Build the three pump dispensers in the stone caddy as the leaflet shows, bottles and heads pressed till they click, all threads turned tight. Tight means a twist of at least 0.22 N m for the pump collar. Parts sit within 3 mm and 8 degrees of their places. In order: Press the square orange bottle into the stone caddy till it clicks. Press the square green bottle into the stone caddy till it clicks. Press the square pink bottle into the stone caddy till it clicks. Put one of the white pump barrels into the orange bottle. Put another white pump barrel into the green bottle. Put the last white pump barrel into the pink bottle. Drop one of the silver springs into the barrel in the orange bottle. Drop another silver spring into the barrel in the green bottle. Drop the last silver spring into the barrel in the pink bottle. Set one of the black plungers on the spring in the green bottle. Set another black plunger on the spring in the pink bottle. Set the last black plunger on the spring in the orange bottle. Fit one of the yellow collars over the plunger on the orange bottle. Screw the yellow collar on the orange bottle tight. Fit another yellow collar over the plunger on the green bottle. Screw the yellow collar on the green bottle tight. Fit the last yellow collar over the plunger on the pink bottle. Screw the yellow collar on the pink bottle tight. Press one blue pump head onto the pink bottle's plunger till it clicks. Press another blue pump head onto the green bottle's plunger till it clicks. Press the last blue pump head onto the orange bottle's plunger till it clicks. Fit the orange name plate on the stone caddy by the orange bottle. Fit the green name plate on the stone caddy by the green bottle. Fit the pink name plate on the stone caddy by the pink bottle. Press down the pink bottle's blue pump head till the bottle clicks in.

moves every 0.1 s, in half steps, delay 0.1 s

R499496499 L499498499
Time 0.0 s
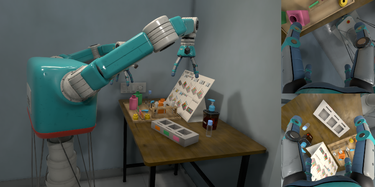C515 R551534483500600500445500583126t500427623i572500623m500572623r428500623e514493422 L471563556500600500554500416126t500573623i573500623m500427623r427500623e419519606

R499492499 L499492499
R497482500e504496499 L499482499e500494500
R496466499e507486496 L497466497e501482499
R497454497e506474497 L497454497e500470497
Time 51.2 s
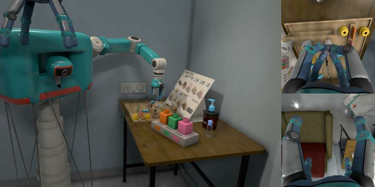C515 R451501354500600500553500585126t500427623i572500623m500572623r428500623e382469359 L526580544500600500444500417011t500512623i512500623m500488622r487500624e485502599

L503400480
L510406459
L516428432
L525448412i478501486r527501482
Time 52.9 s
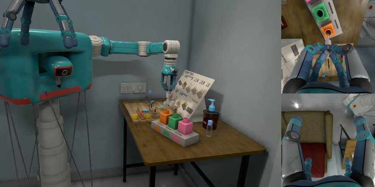C515 R451501354500600500553500585126t500427623i572500623m500572623r428500623e382469359 L536559506500600500444500417011t500512623i512500623m500488622r487500624e504510570

L499518499i478502487m498519488r527502481
L499534501i478502487m498519488r527502481
L499546501i478502487m498519488r527502481
L499552501t499485491i478502487m498519488r527502481
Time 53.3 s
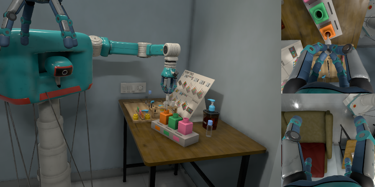C515 R451501354500600500553500585126t500427623i572500623m500572623r428500623e382469359 L536566505499600500444500417011t500512623i512500623m500488622r487500624e504514570

L499558501t499485491i478502487m497519488r527502481
L500558500t499485491i479502487m497519488r527502481
L499554501t499485491i479502487m497519488r528502481
L499550501t499485491i479502487m497519488r527502481
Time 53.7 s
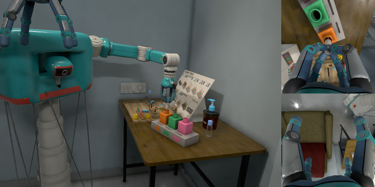C515 R451501354500600500553500585126t500427623i572500623m500572623r428500623e382469359 L536579505499600500444500417011t500512623i512500623m500488622r487500624e503520569

L500538500t499485491i479502488m497519488r527502481
L499524501t499485491i479502488m497519488r528502481
L499510501t499485491i479502488m497519488r528502481
Lt499485491i479502488m497519488r527502481
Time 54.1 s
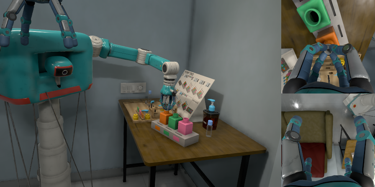C515 R451501354500600500553500585126t500427623i572500623m500572623r428500623e382469359 L536586505499600500444500417011t500512622i512500623m500488622r487500624e503522569

L499504501t499485491i479502488m497519488r528502481
Lt499485491i479502488m497519488r528502481
Lt499488494i484502492m498514492r522502487
Lt500496498i494501498m499505498r508501496
L499506501t500501500i501500500m500499500r499500500
L499504501t500502500i502500500m500498500r498500500
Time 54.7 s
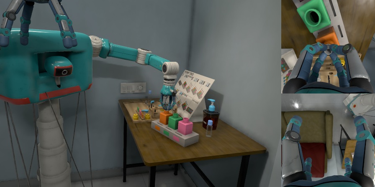C515 R451501354500600500553500585126t500427623i572500623m500572623r428500623e382469359 L536586505499600500444500417013t500514623i512500623m500487623r486500624e503522569

L497498503t500503500i504500500m500497500r496500500
L497482503t500504500i505500501m500496500r495500500
L499460507501498501500t500512500i514500500m500488500r486500499
L500444531500494500500m500488500r488500499
